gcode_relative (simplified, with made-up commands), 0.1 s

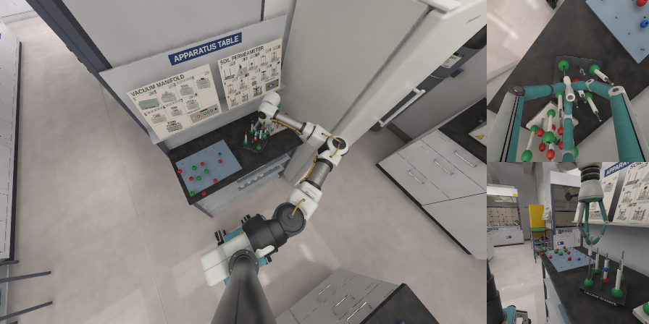R 561 -433 222, 9 3 -100, 96 26 9, 8, tips 0 -9 199, 10 6 199, -8 5 199. Base. Camera 35 -39 1109, 39 -19 -90, -45 -89 0

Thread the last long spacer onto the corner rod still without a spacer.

G91 G1 X0.1 Y0.0 Z-10.1 A0.0 B0.0 C0.0 S0.0
